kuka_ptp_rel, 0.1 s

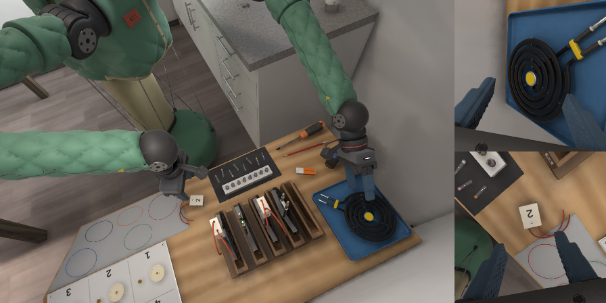R joints -16 110 3 122 98 -68 14, 578 -531 141, 1 0 -100, 34 -94 0, 56. L joints 95 -13 -128 42 -38 22 64, 1038 -358 86, 42 -61 -67, -34 58 -74, 78. Torso joints 624. Camera 855 -684 745, -29 42 -86, 92 37 -13

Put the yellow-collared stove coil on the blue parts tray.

R: PTP_REL {A1 0.03, A2 -0.05, A3 -0.05, A4 -0.02, A5 -0.02, A6 0.00, A7 -0.03}
L: PTP_REL {A1 2.19, A2 1.05, A3 0.06, A4 2.57, A5 -0.60, A6 0.02, A7 1.74}
